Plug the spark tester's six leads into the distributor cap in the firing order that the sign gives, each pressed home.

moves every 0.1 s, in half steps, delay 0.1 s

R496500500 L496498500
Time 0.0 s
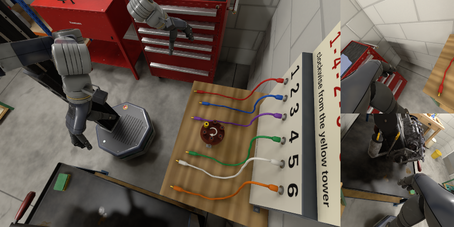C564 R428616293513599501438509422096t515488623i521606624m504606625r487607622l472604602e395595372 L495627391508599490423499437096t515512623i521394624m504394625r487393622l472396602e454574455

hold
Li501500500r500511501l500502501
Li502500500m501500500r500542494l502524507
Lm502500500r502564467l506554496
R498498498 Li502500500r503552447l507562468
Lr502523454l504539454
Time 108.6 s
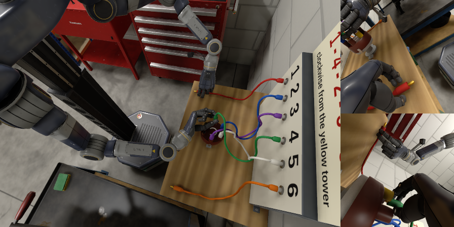C564 R525661318599504512489489599009t507535624i526557626m506561627r490543556l478541551e402654290 L518692372492600502522500598027t515474624i524432625m506432625r490460566l479461559e486599441

Lm500498502
hold
Rt512529489
hold
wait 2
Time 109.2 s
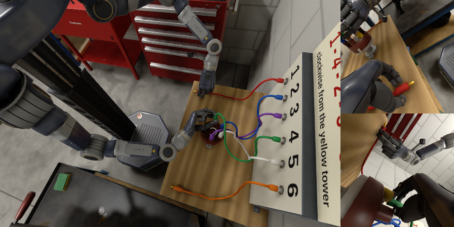C564 R525661318599504512489489599009t507534624i526557626m506560627r490543556l478541551e402654290 L518692372492600501522500598027t515474624i524432625m506432626r490460566l479461559e486599441

Lm501497501
hold
Rt513529488m499482491
hold
Lm500497501
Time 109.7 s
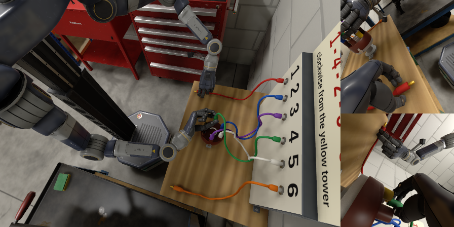C564 R525661318599504512489489599010t508534624i526557626m507560627r490543556l478541551e402654290 L518692372492600501522500598027t515474624i524432625m507432625r490460566l479461559e486599441

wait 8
Lm500498501
Rt514529488i495486494m498481490
hold
hold
hold
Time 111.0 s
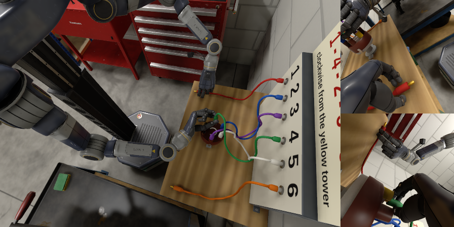C564 R525661317599504512489489599010t509534624i526558626m509560627r490543556l478541551e402654290 L518692372492600502522500598027t515474624i524432625m506432625r490460566l479461559e486599441

hold
hold
hold
hold
hold
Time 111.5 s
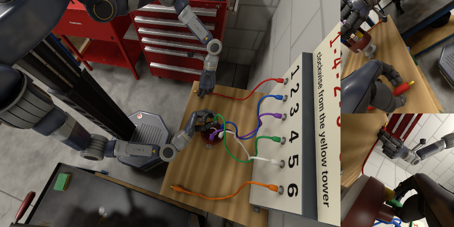C564 R525661317599504511489489599010t510534625i525558626m509560626r490543556l478541551e402654290 L518692372492600502522500598027t515474624i524432625m506432625r490460566l479461559e486599441

hold
hold
Lm500497502
hold
hold
hold
hold
hold
Rt510530488
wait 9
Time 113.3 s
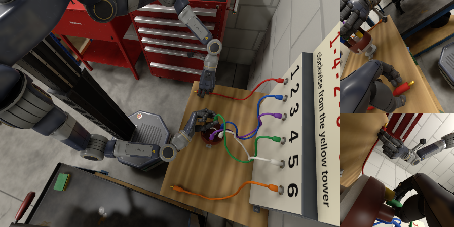C564 R525661317599504511489489599010t510534625i525558626m509559626r490543556l478541551e402654290 L518692372492600502522500598027t515474624i524432625m506432625r490460566l479461559e486599441

Lm500497501
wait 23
Lm500497502
hold
Rm496483492
hold
hold
Rt510531487m499485493
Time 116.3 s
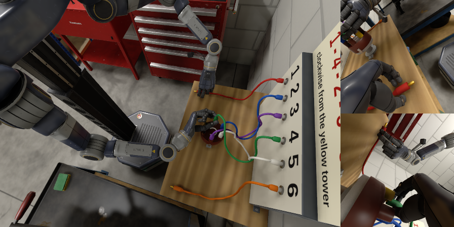C564 R525661317599504511489489599010t510533625i525558626m505560626r490543556l478541551e402654290 L518692372492600502522500598027t515474624i524432625m506432625r490460566l479461559e486599441

hold
Rt508531487m501487494
hold
hold
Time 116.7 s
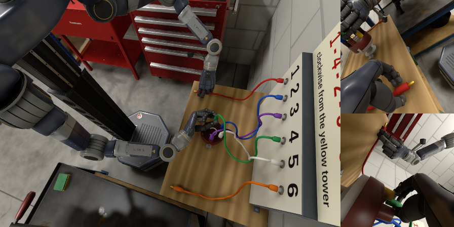C564 R525661317599504511489489599010t510534625i525558626m506560627r490543556l478541551e402654290 L518692372492600502522500598027t515474624i524432625m506432626r490460566l479461559e486599441

Rm499484493 Lm501497501
hold
hold
hold
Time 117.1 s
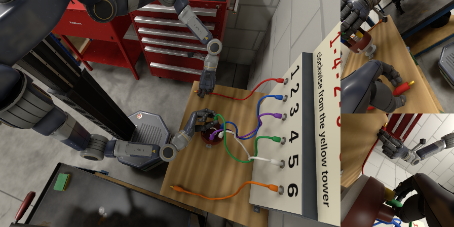C564 R525661317599504511489489599010t510534624i525558626m506560627r490543556l478541551e402654290 L518692372492600502522500598027t515474624i524432625m507432625r490460566l479461559e486599441

Lm500497501
Rt508530488m500484492
hold
hold
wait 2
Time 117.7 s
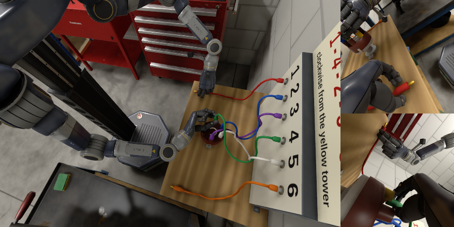C564 R525661317599504511489489599010t510534624i525558626m507560627r490543556l478541551e402654290 L518692372492600502522500598027t515474624i524432625m507432625r490460566l479461559e486599441

Rt508530488m498483491 Lm500498502
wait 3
Rt507530488m499484492 Lm500497501
hold
hold
Rm501485493
hold
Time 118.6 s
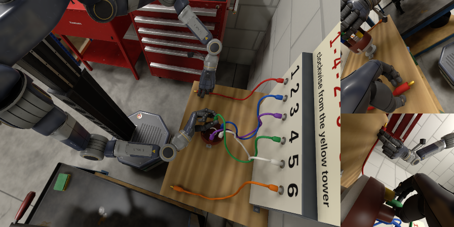C564 R525661317599504511489489599010t509534624i525558626m504560627r490543556l478541551e402654290 L518692372492600502522500598027t515474624i524432625m506432625r490460566l479461559e486599441

hold
Rt507529488m499484492
hold
hold
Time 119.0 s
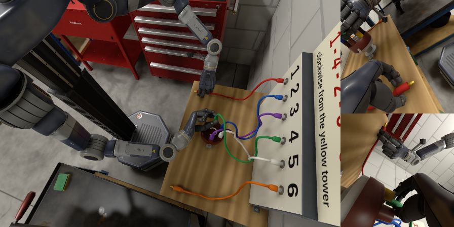C564 R525661317599504511489489599010t509534624i525558626m506560627r490543556l478541551e402654290 L518692372492600502522500598027t515474624i524432625m506432625r490460566l479461559e486599441

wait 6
Lm499497501
hold
hold
Rt505522492i498489496m500488494
Rt502508498i499496499m500496498 Lm500498502
Rt500499500i500501500m500501500
R498498498t500498500i499502500m500502500 Lm501498502
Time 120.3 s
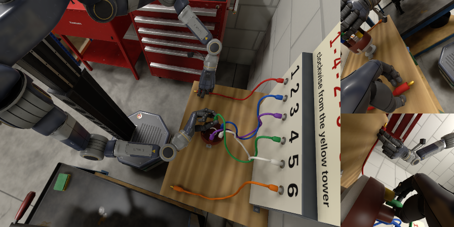C564 R525661317599504511489489599011t509533624i526558626m505561627r490543556l478541551e402654290 L518692372491600502522500598027t515474624i524432625m506432625r490460566l479461559e486599441

R498488498494500499500t500497500i500503500m500503500 Lm501497501
R498478498488500499500t500497500i500504500m500504500
R498476498486500499500t503493500i499508499m500506499r500498503l500500503
R498480498486500499500t506495499i499506499m501503498r500499503l500499503
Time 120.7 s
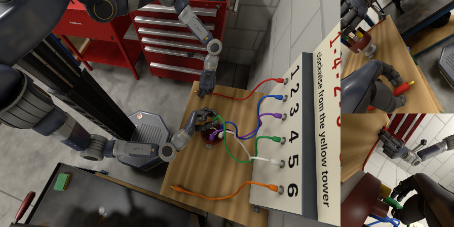C564 R525659317599505511489495599019t508529625i525562626m505565627r490543556l478541551e402654290 L518692372492600502522500598027t515474624i524432625m506432625r490460566l479461559e486599441

R498488498t505498500r500498506l501498506
Rt503501500i499500500r500499503l501499504
R498498500r500500502l500500503
Rt501501500r500500502l500500502
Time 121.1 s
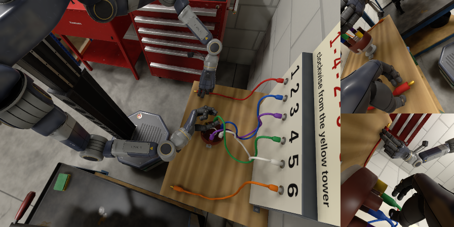C564 R525657317599505511489500599025t514527624i524567626m506567625r490541562l478540557e402654289 L518692372492600502522500598027t515474624i524432625m506432625r490460566l479461559e486599441

hold
Rr500500502
R498498498r500500502l501500501
R498498496r500500502
R499498494t501505500i500494500m500495500r500499502l501500501 Lt500495500i500507501m500507501
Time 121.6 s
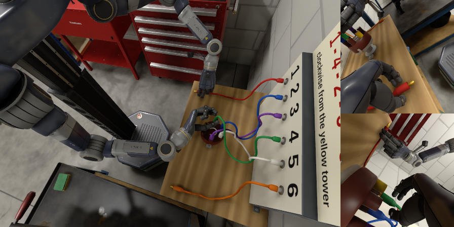C564 R525657317599505511489500599025t514527624i524566626m506567625r490541564l478540559e402654289 L518692372492600502522500598027t515474624i524432625m506432625r490460566l479461559e486599441

R498498496 Li500510500m500510500
Ri500494500m500495500 Lt500495500i500505500m500505500
Rt500504500i500494500m500495500 Lt500495500i500505500m500506500
Rt500504500i500499499m500495500 Lt500499500i500501500m500501500
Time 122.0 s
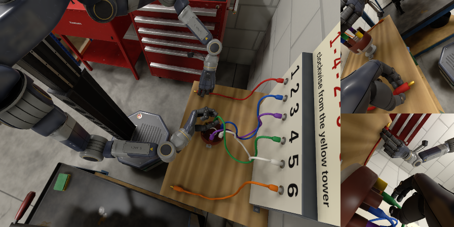C564 R525657316599505511489500599014t515532624i524561626m506561625r490540566l479539559e402654289 L518692372492600502522500598015t515469625i524439626m507439625r490460566l479461559e486599441

Rt500504500i500500499m500495500 Lt502481493i498511496m499510496r500500498l500500499
Rt500499500m500495500 Lt504464482i497519491m499517490r500500497l500500497
Rm500495500 Lt506458477i496522490m498520489
Rm500495500 Lt506460478m498519490r500500497
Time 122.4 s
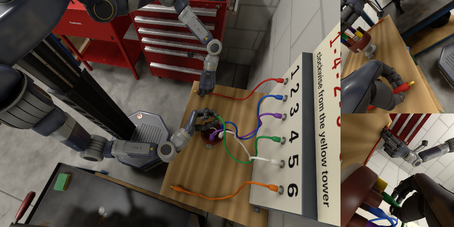C564 R525657316599505511489500599011t515533625i524561625m506556626r490540566l479539559e402654289 L518692372492600502522500598010t515467624i524441625m508441624r490460564l479461558e486599441

Rm500494500 Lt506459477i495521490m496520490r500500497l501499498
Rm500494499 Lt505461479i496519492m495519491l501499498
Rm500493499 Lt505465483i496517493m496517492r500500497l501499498
Rt502520493i498492497m499490494r500500499l500500499 Lt504470486i495514494m500514494l500500498
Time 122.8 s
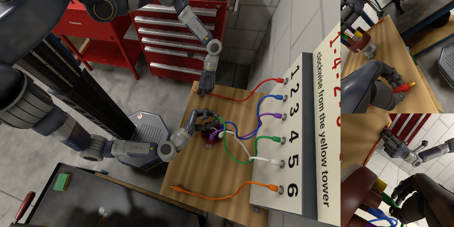C564 R525657316599505511489500599010t515531625i524561625m506552627r490540566l479539559e402654289 L518692372491600502522500598010t515466624i523441625m504442624r490460561l479460555e486599441

Rt505538482i497482493m498482488r500500497l500500497 Lt504473489m503511495r500499497l500500498
Rt508550470i496476489m497476482 Lt503475490i499514495l500500498
Rt508548470r500500497 Lt501477491i499513495m500509496r500499497l500499498
R498500500r500500497l501501498 Lt501478492i499511496m499508497
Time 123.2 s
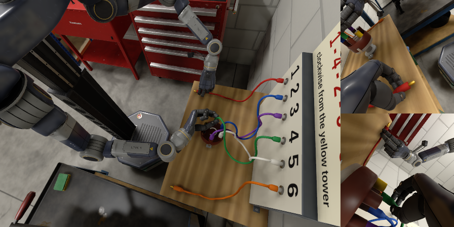C564 R525657316599505511489500599005t515535624i523557624m506552626r490540563l479540557e402654289 L518692372492600502522500598010t516467624i524441625m507442624r490459558l479459553e486599441

R498504504t508547470i497477489m497474482l501501498 Lt500480492i498510496m499507497r500499498l500499499
R498510504502498500500t508547470m497473482r500500497l501501498
R498516502506498501500t508548470i497477489r500501497l500500498 Lt500479492m500508497r499498499
R500522502508500503500t507545473i497478490m497474483l500500498 Lt502473489i497513495m499510495
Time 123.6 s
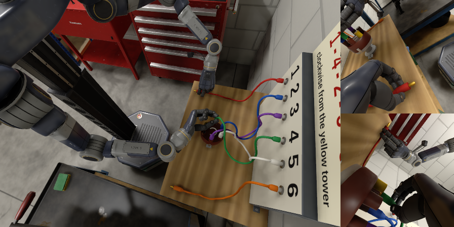C564 R525657316599504511489499599004t515535624i523557624m506552627r490540560l479541554e402654289 L518692372492600502522500598011t515468624i524442625m506442624r490458556l478458551e486599441

R500530502508500503500t506542478i497481492m497476485r500501498l500500498 Lt503469486i497514494m499512494
R500536502508500505500t505538481i497483493m498478487l500501498 Lm499513494
R500540502509500507500t505536483i498484493m498480487r500501499l500501499 Lt503469486i497515494
R500544502507500507500t505537482i497483493m498479487 Lt503468486
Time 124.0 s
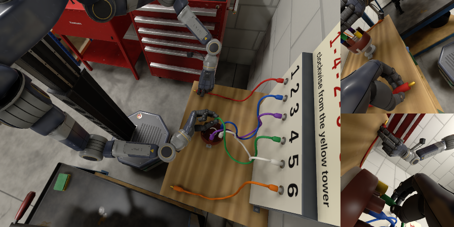C564 R525657316599503511489493599005t514535624i523557625m506552627r490541558l478541552e403654289 L518692373492600502522500598010t515467624i524442625m506442624r490457556l478458551e486600440

Rt506538481m498478486l500500501 Lt503469486
R502532500497500506500t507539481i497482493m498477486 Lt503470487
R502514498492500505500t507540480i498482492m498476485 Lt503471487i497514494m500512494
R502506498490500505500t508541479 Lt502472488
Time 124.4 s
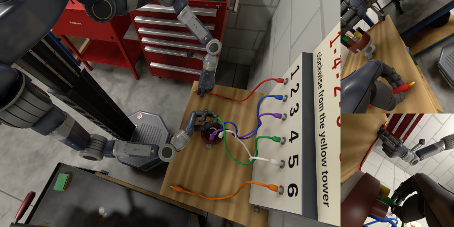C564 R525659317599503512488494599004t513535624i522556625m506552628r490542557l478541553e402654289 L518692373492600502522500598010t515467624i524442625m506442625r490457556l478458551e486600440

R502498498488500503500t508542478i497480491m497475484 Lt502473489i497513495m499511495
R502494498490502501500t508543477m497474484
Rt508543476i498479490m497474483l501500499 Li498513495
Rt508545475m496473483
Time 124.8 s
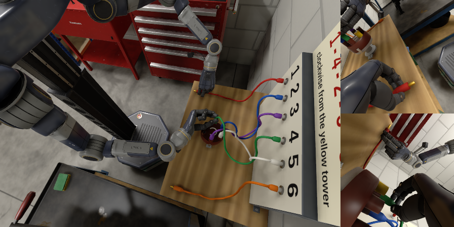C564 R525658317599505511489500599004t514536625i525556625m507552628r490542557l478541553e402654289 L518692372491600502522500598010t515467624i523441625m505442624r490457556l478458551e486599440

R502498496500500500500t508546473i494478489m496473482r499501500
hold
Rt508547472i495477489m496472481r500501499
R498500500t509548471
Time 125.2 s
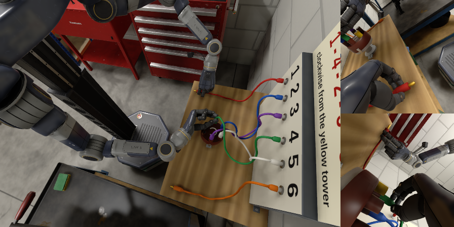C564 R525658317599505512488500599004t514536625i525556625m507552628r490542557l479541552e402654289 L518692372491600502522500598010t515467624i524442625m505442624r490457556l478458551e486599441

Rt509549470i494477488m495471480
R500498498500500500500t509549469i495476488
Rt509550468i495476487m495470479l500500499
R498500500t509551467
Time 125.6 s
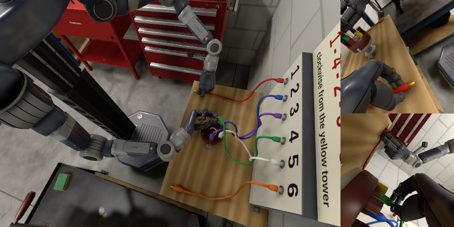C564 R525658317599506511489499599003t514536625i524555625m507552628r490543557l479541552e401654290 L518692372491600502522500598010t515467624i524442625m505442624r490457556l478458551e486599441

hold
Ri494476487
hold
Rt509550468m495471479 Lt502472488i497514494
Rt506537481i496485493m497482487r500499502l500499501
Rt503510495i499501498m499502495r500499504l501499505
Rt501492499i501511500m499514497r500498505l500499505 Lt502471487i498515494m500512494
Rt502488500i501512500m499515498r500499504l501499507
Rt501486501i501511501m499514500
